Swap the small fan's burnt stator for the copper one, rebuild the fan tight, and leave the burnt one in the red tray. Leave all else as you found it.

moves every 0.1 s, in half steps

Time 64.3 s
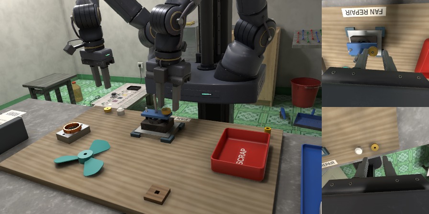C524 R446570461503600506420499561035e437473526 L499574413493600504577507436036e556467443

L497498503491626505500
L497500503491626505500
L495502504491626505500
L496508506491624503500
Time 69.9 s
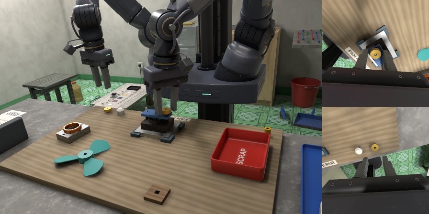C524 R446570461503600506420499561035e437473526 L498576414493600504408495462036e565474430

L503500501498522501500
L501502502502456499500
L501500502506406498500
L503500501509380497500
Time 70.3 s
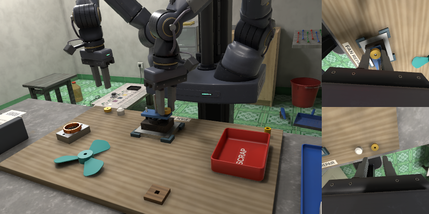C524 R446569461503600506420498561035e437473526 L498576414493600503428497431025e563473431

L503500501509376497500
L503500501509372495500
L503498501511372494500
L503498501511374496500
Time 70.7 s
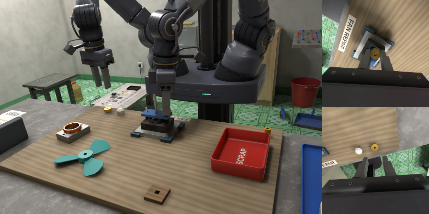C524 R446570461503600506420498561035e437473526 L498577414493600502508503400025e559470437

L503498501511374496500
L503498501511372496500
L503498501512374498500
L503498501512374498500
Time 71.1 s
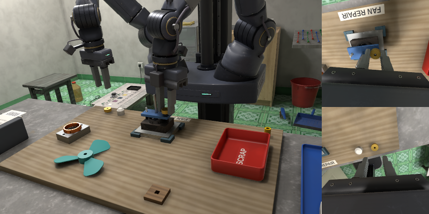C524 R446570461503600506420499561035e437473526 L498577414494600502583506444025e553468444

L503498501510376498500
L503498501510376498500
L503498501510376498500
L503498501510376498500
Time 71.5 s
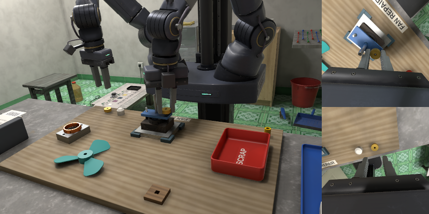C524 R446570461503600506420499561035e437473526 L498576414493600504596505528025e547467450

L503498501508372497500
L503498501507372495500e459504545
L503498501509374495500
L503500501509376495500
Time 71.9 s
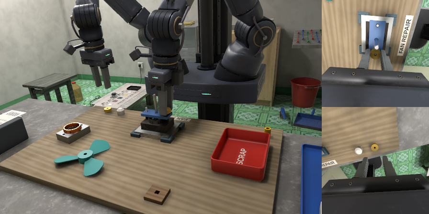C524 R446570461503600506420498561035e437473526 L498576414493600503537500593025e540467459

L503500501509384497511
L503500501508424497500
L503500501504468499500
hold
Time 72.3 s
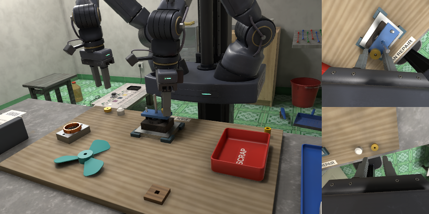C524 R446570461503600506420499561035e437473526 L498576414493600503493497600036e535469464

hold
hold
L503492501498550501500
L503486501494598502500
L504482501491622505500
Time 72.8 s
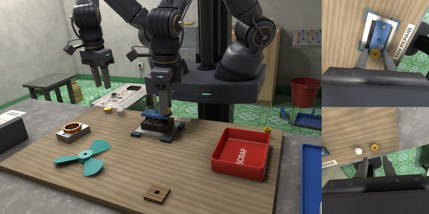C524 R446570461503600506420499561035e437473526 L498575414493600504537499593036e538468461

L504484501491624505500
L508488499491624505500
L511494496491628505500
L511498496491626505500
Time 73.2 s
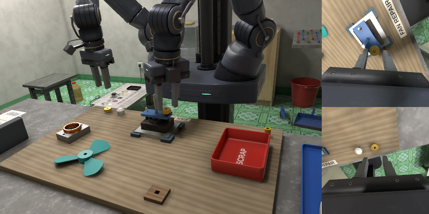C524 R446570461503600506420499561035e437473526 L499573413493600504595506531036e547465454

L506500498491626503500
L503500501491626503500
L503498501491626505500
L503498501491626505500
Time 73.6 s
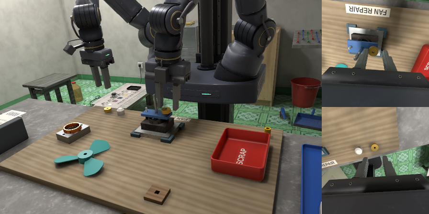C524 R446570461503600506420499561035e437473526 L499573413493600504583508445036e554466446

L503498501491626505500
L499498503491624503500
L497500503491626503500
L494504506491626503500
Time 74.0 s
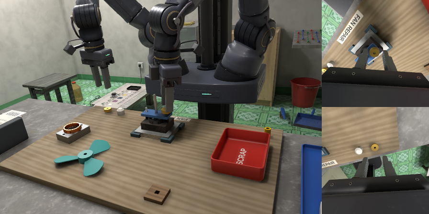C524 R446570461503600506420499561035e437473526 L499573414493600503510504401036e559468440

L495508504491626505500e511516471
L497510503491626505500
L501512502491628505500
L503510501491626503500
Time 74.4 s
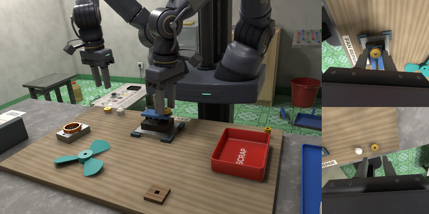C524 R446570461503600506420499561035e437473526 L498576414493600503429497430036e562471433

L503506501492616503477
L501502502494574502500
L503500501499522503500
L503500501504456499500
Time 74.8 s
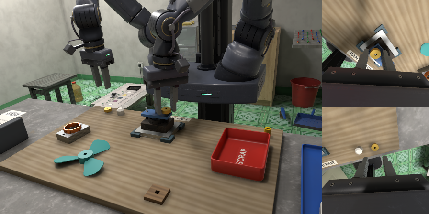C524 R446570461503600506420499561035e437473526 L498576414493600504407495463027e565474429

L503500501508404497500
L503500501507380495500
L503500501509374495500
L503498501509376497500
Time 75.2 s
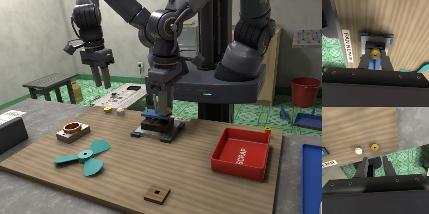C524 R446570461503600506420498561035e437473526 L498576414493600503465501406025e561471434

L503498501509372497500
L503498501509374495500
L503498501511376494500
L503498501511374496500
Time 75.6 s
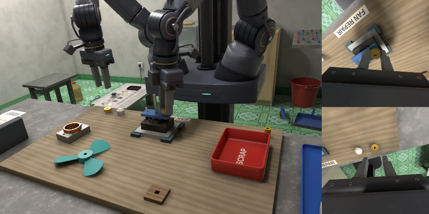C524 R446570461503600506420499561035e437473526 L498576414494600502550505414025e555468441

L503498501512374498500
L503498501512374498500
L503498501512372498500
L503498501510374498500e468498535
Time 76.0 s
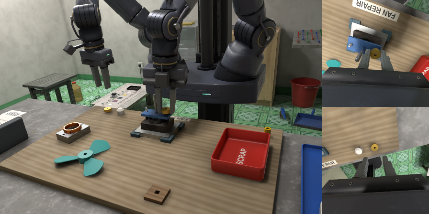C524 R446570461503600506420499561035e437473526 L498576414494600503599506485025e549467448

L503498501510376498500
L503498501508374499500
L503498501508374497500
L503498501509372497500
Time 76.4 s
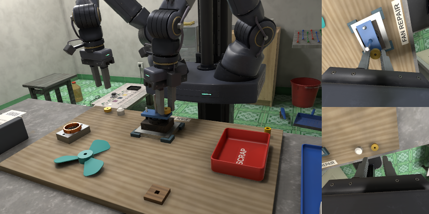C524 R446570461503600506420499561035e437473526 L498576414493600503574503568025e543467455

L503498501509372497500
L503498501509376495500
L504498501509382495511
L504498501507422495500
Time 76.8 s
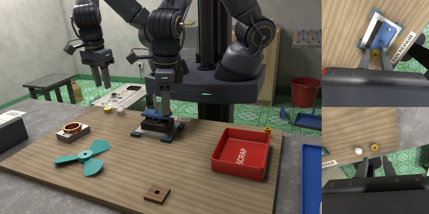C524 R446570461503600506420499561035e437473526 L498576414492600503499497600025e536468463

hold
L504500501502496499500
hold
hold
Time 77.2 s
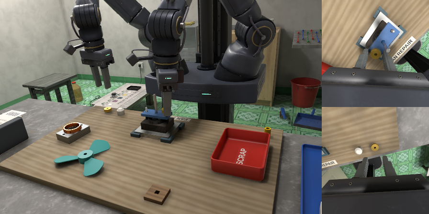C524 R446570461503600506420499561035e437473526 L498576414493600503493496600036e535469464

hold
hold
L503492501496550501500
L503486501492598503500
L503482501491624505500
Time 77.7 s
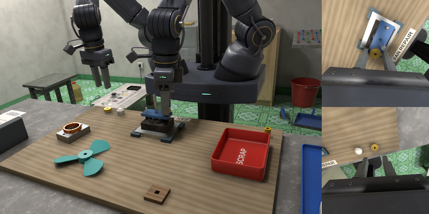C524 R446570461503600506420499561035e437473526 L498575414493600503525499597036e538468462

L503484501491628505500
L506488500491626505500
L511494496491626503500
L511498496491624503500
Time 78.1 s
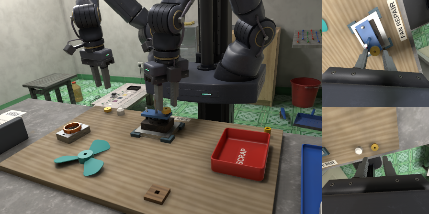C524 R446570461503600506420499561035e437473526 L499573413493600503591505542036e547465454

L508498497491626503500
L504498501493624505500
L503498501493626505500e524506468
L503500501491626503500
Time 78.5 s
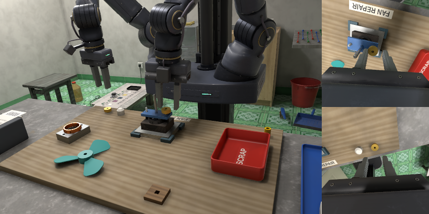C524 R446570461503600506420499561035e437473526 L500573413493600504589508455036e554466447

L501500502491626503500
L497498503491626505500
L495498504491626505500
L496502506491624505500
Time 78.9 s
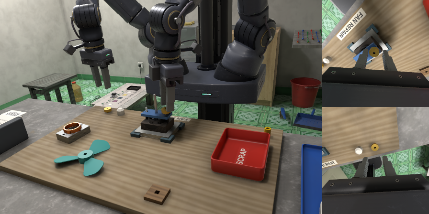C524 R446570461503600506420499561035e437473526 L499573413493600503521505402036e559467441

L496508506491624503500
L497512503491626503500
L501514502491624505500
L503510501491626505500
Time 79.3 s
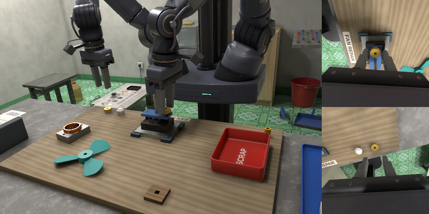C524 R446570461503600506420499561035e437473526 L498575414493600503437498422036e562471434

L503504501491616505477
L503502501494576502500
L503502501498524501500
L501500502504456499500
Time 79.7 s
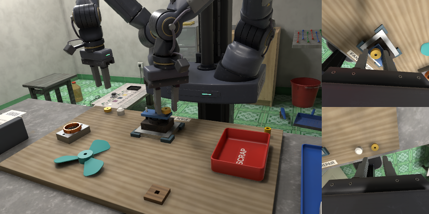C524 R446570461503600506420499561035e437473526 L498576414493600503406495466036e565474430

L501498502508406497500
L501498502509380495500
L503498501509374495500
L503498501509372495500
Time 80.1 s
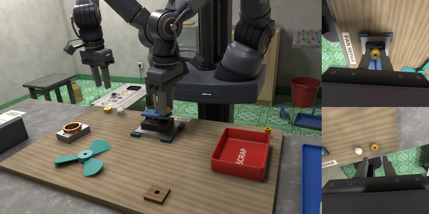C524 R446570461503600506420498561035e437473526 L498576414493600503455500411025e561471435

L503498501509376497500
L503498501509376497500e470488534
L503498501511374496500
L503498501511376496500
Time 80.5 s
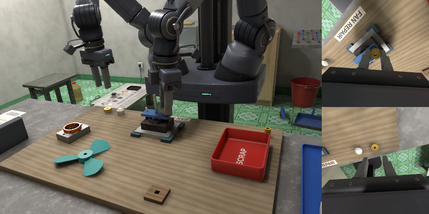C524 R446570461503600506420498561035e437473526 L498576414493600502540505408025e555468442

L503498501511372496500
L503498501512372498500
L503498501510374498500
L503498501510374498500
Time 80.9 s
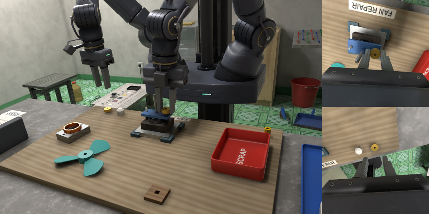C524 R446570461503600506420499561035e437473526 L498576414494600503596506474025e549467449

L503498501510374498500
L503498501510372498500
L503498501509372497500
L503498501509376495500
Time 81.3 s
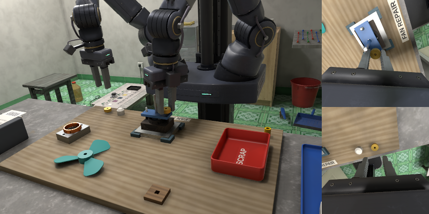C524 R446570461503600506420498561035e437473526 L498576414493600504580504560025e543467456

L503498501509378495500
L503498501507376495500
L503498501507382495511e457514541
L503498501508424497500
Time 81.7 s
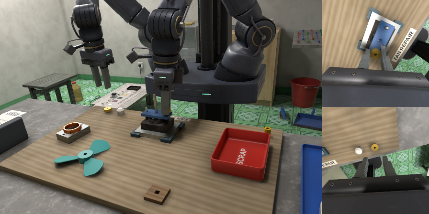C524 R446569461503600506420498561035e437473526 L498576414493600502506498600025e535469464

hold
hold
hold
hold
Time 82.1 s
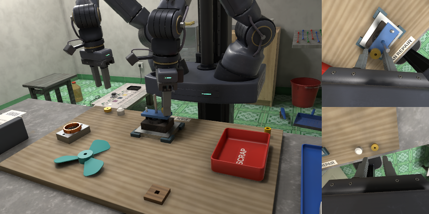C524 R446570461503600506420499561035e437473526 L498576414493600504493496600036e534469465

L503494501496550501500
L503488501492598503500
L503482501491626505500
L504482501491626505500
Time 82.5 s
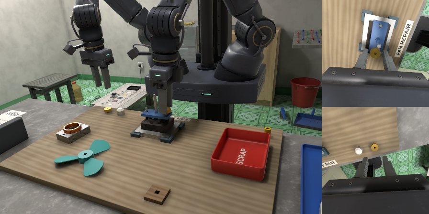C524 R446570461503600506420499561035e437473526 L498574414493600504546500589036e539467461

L508488497491626505500
L511496496491626503500
L509498497491626503500
L506498500491626505500
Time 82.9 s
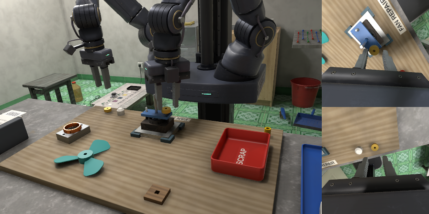C524 R446570461503600506420499561035e437473526 L499573413493600503598506520036e548465453

L504498501491624505500
L504500501491626505500
L503500501491624503500
L503500501491624503500
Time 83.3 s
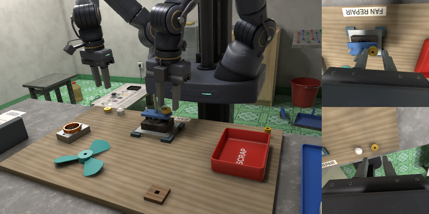C524 R446570461503600506420499561035e437473526 L499573413493600503577507437036e555466446

L499498503491626503500e519510472
L495498504491628505500
L494502506491628505500
L496506506491624503500
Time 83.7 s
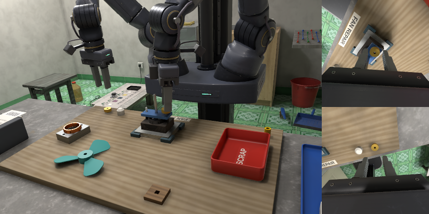C524 R446570461503600506420499561035e437473526 L498573414493600503499503400036e559468440

L499512504491624503500
L501514502491626503500
L502510499491626505500
L501504502493618505477
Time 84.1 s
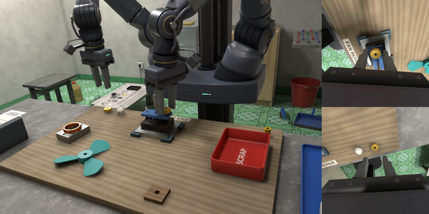C524 R446570461503600506420499561035e437473526 L498576414493600503422497437036e563472433

L503502501494578502500
L503502501498522501500
L501500502504456499500
L501498502508406497500
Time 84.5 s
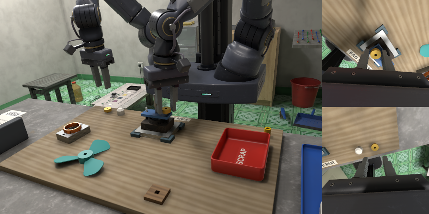C524 R446570461503600506420499561035e437473526 L498576414493600504410495456026e564473431

L503498501509378495500
L503498501507374495500e471482536
L503498501509374495500
L503498501509374497500
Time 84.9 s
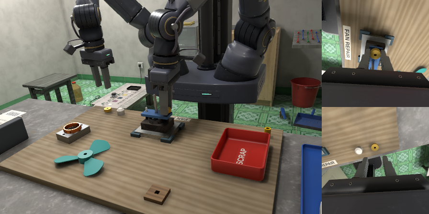C524 R446569461503600506420498561035e437473526 L498576414493600503475501403025e559469438

L503498501511374496500
L503498501511376496500
L503498501513372495500
L503498501511374496500
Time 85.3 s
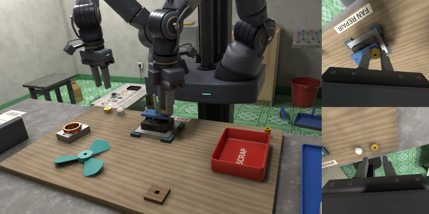C524 R446570461503600506420498561035e437473526 L498576414493600502559506419025e553467444

L503498501512372498500
L503498501510376498500
L503498501510376498500e468500535
L503498501510374498500
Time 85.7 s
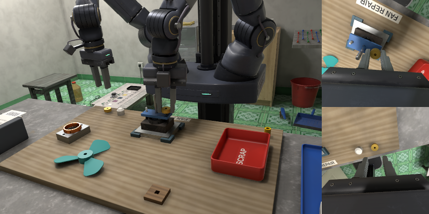C524 R446570461503600506420498561035e437473526 L498576414494600503600506495025e547467451

L503498501507372495500
L503498501504372494500
L503498501504372492500
L503498501501376491500
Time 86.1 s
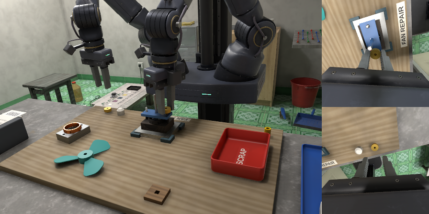C524 R446570461503600506420499561035e437473526 L498576414495600502566502575025e539468460

L503498501501374491500
L503498501499382492500
L503496501499422496500
L503492501
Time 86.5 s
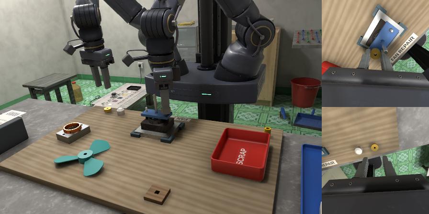C524 R446570461503600506420499561035e437473526 L498576414500600500495500600025e530471469

L504494501500496500500
L504496501500500500500
hold
hold
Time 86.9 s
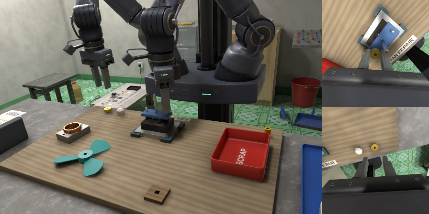C524 R446570461503600506420499561035e437473526 L498575414500600500493500600025e531471469

L503488501
R506498498500500500510 L504474501
R523492481498498501500 L517462500500506500500
R546484458498494501527 L536462500500512500500
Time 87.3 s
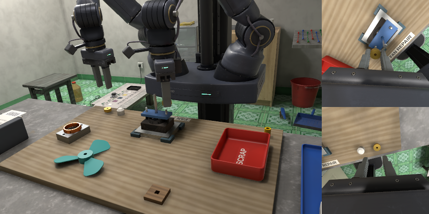C524 R448569459503600505420499560035e437473525 L500570414500600500496500600025e533469470

R573474431496492501500e488518438 L569484496500522500500
R590470414496490501540 L598510494500530500500
R602466406496488501532 L614534492500536500500
R602466406496488501530 L617546494500538500500
